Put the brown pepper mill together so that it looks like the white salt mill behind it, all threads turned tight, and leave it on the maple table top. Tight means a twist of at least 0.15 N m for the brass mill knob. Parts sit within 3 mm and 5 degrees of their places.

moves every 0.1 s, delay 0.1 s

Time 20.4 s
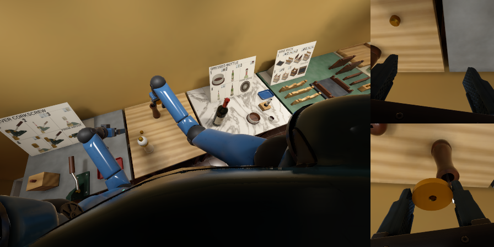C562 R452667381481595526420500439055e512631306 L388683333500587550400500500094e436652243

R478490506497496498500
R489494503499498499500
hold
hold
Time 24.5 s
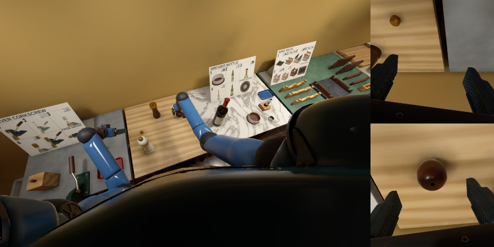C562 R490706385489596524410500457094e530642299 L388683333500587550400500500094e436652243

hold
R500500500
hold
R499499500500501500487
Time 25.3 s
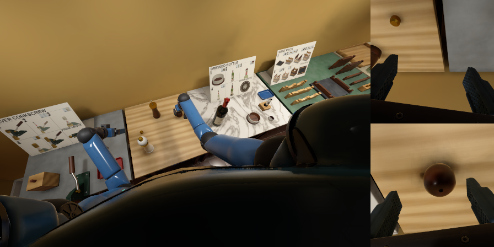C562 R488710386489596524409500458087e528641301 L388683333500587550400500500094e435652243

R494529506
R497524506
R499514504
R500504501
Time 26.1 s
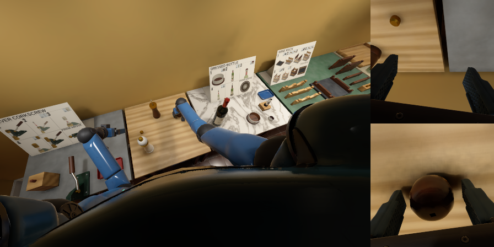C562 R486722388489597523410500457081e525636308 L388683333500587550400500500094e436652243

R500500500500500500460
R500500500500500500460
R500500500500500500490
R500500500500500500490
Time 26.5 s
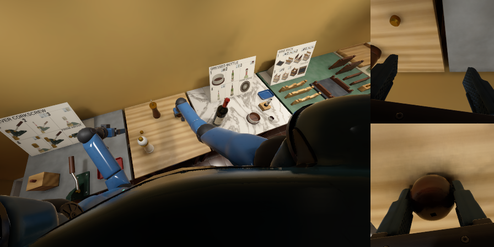C562 R486722388489597523410500457056e525636308 L388683333500587550400500500094e436652243

R500500500500500500490
hold
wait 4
R500487500
R497473500
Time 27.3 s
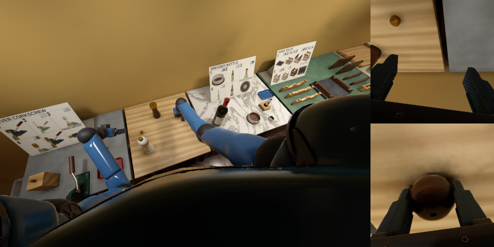C562 R486720388489597523410500457056e526637307 L388683333500587550400500500094e436652243

R489464499
R480458498
R474455498500501500500
R471456498500502500500
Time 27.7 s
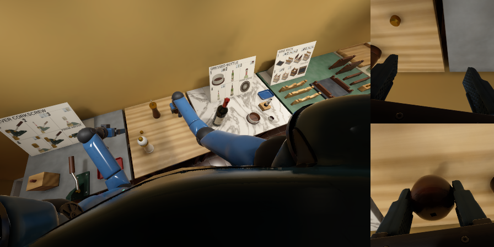C562 R480704388489597524410500457056e525638304 L388683333500587550400500500094e435652243

R471456498
R472456498500501500500
R471456499500502500500
R471457498
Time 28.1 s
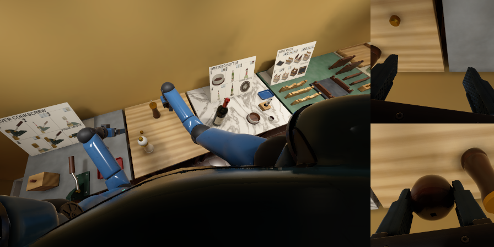C562 R467685387489596524408500460056e519635306 L388683333500587550400500500094e436652243

R470457498500502500500
R468459497
R464465497500502500500
R463474497
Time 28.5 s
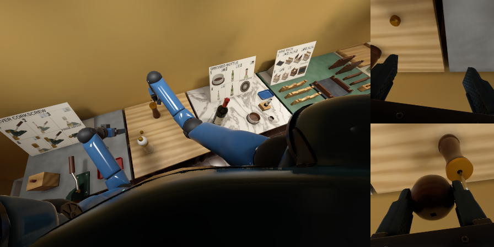C562 R451665386490596525407500463056e506625311 L388683333500587550400500500094e436652243

R468485498500502500500
R476495498
R487499499
hold
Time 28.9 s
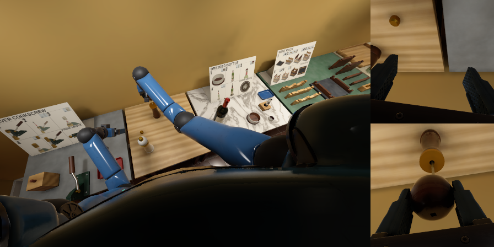C562 R440661385491597524406501465056e500618313 L388684333500587550400500500094e436652243

hold
hold
hold
hold
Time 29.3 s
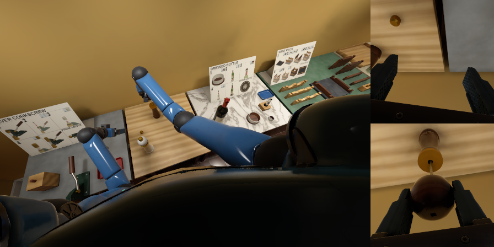C562 R440661385491596525407500465056e499617313 L388683333500587550400500500094e435652243

R499506504500503500500
R498513507499506500500
R498515507499505500500
R499514505500503500500
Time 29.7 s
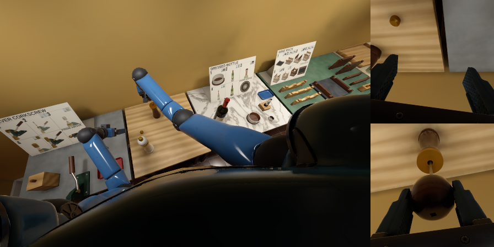C562 R439665387492597524405500470056e498615314 L388683333500587550400500500094e436652243

R500513502
R500512500
R500512500
R500511499
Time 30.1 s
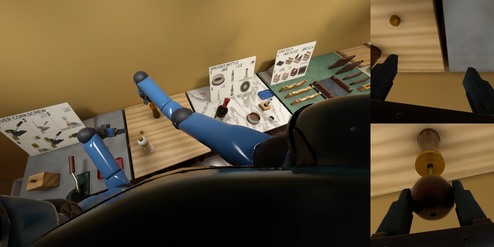C562 R439671388493597524404500471056e498614315 L388683333500587550400500500094e436652243

R500506500
hold
hold
hold
hold
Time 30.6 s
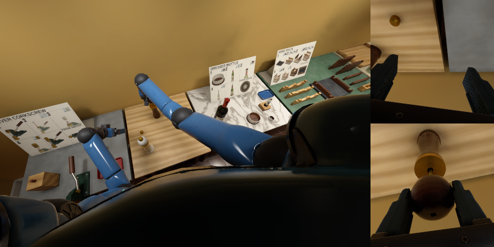C562 R439674388493597524404500471056e498614315 L388683333500587550400500500094e436652243

R500506499
R500513499
R500516500
R500517500
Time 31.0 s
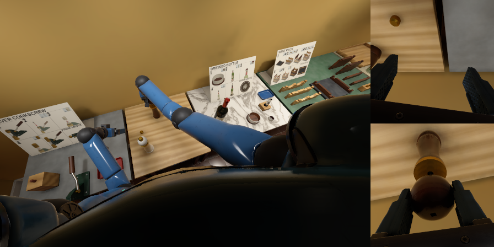C562 R439678388493597524404500471056e497613315 L388683333500587550400500500094e436652243

R501515499
R501512499
R501507499
hold
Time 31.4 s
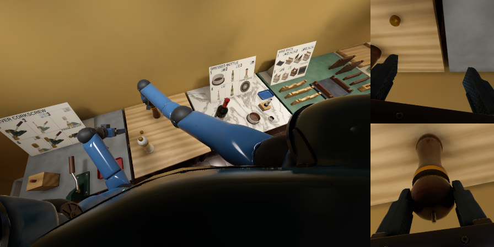C562 R439684388493597525404500471056e497612316 L388683333500587550400500500094e436652243

hold
hold
R500501500500500500516
hold
hold
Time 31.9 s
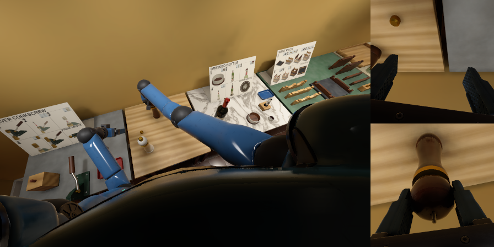C562 R439684388492597525404500471057e497612316 L388683333500587550400500500094e436652243

hold
hold
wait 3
R501487497500500500522 L507508504496499500500
R502473495 L515518509491499500500
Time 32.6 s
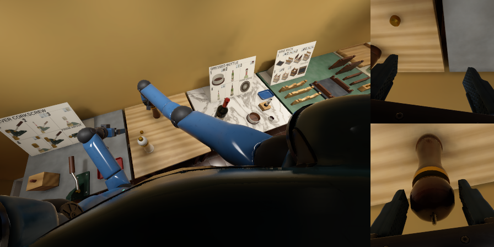C562 R439684388492597525404500471072e497612316 L388683333500587550400500500094e436652243

R502463495 L523525513487498500500
R501457497 L528531515485497500500
R500463499 L529533516483497500500
R500474500 L530534517482498499500
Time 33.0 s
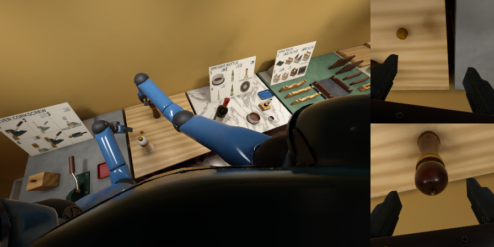C562 R440669387492597525404500471094e499617313 L397694339499594533400500497094e435651250

R500487500 L529532517483498499500
R500496500 L527530515485498499500
L521523511488498499500
L515514507492498499500
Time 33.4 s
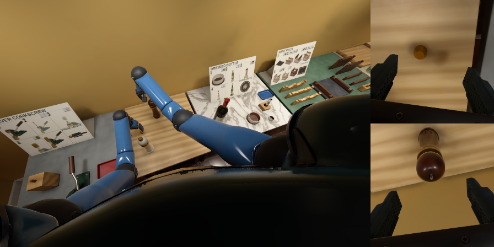C562 R440662386492597525404500471094e498616314 L410709346499600508400500493094e434646265

L508506503
hold
L500499499500500500500
hold
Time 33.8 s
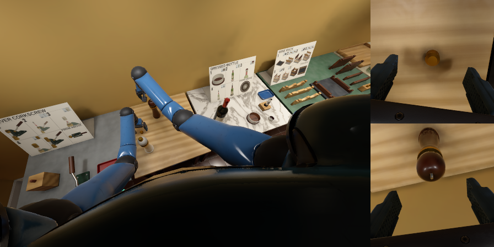C562 R440662386492597525404500471094e498616314 L414713348500600500400500491094e434643271

L500502501500500500460
L499512501500501500460
L499522501500501500460
L500525500500500500463
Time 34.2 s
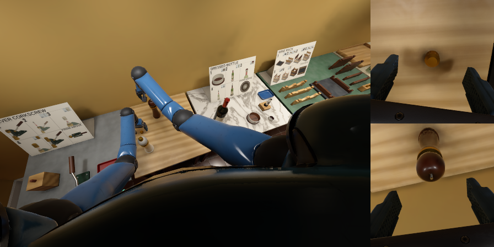C562 R440662386492597525404500471094e498616314 L414716348500600500400500492086e434643272

L500522500
L500512500
hold
hold
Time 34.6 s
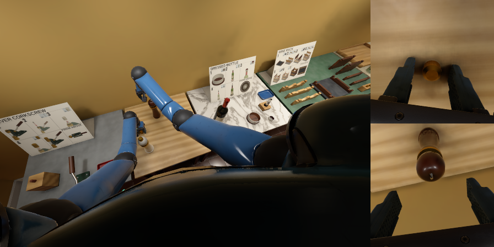C562 R440662386492597525404500471094e498616314 L414725348500600500400500492049e433642275

L500500499500500500460
L500500499500500500460
L500500500500500500465
hold
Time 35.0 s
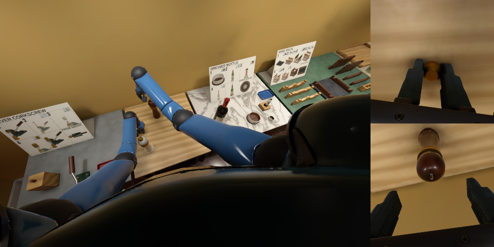C562 R440662386492597525404500471094e498616314 L413725348500600500400500492025e433642275

hold
hold
R503502498503498501500
R505506496507496502500
R507510493510494503500
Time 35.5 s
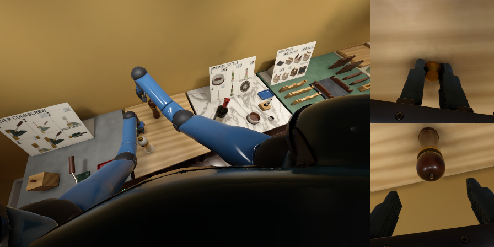C562 R440662386492596526405500470094e499617313 L414725348500600500400500492024e433642275

R508512491512491504500
R510516490512490505500
R510520490512491506500
R509526490513491507500
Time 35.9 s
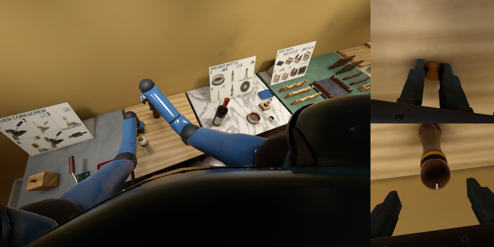C562 R444668382482590540409500459094e508632302 L413725348500600500400500492024e433642275

R509533490513490507500 L501498500
R509539490512491507500 L501488500
R508541490511491507500 L501477501
R508542490510491508500 L504466506500498500500
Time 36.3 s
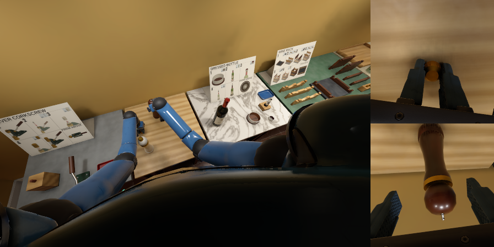C562 R448682378466578553416500446094e522644289 L414723348500600500400500492024e433642274

R508540491509493507500 L508458510500497500500
R506531493507495505500 L510455514500496500500
R504521495505496504500 L511456516500495499500
R502511498 L511455517499495499500
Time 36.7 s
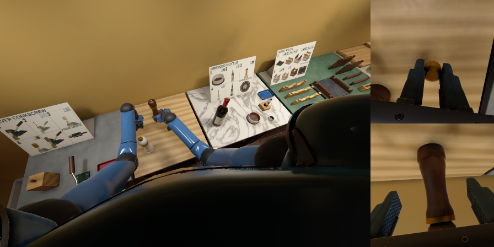C562 R451699374453567558422500437094e530649281 L416705352499600501401499488024e434642274

L511455517499496500500
L511455517500496500500
L511456517500495500500
L513457520500494500500
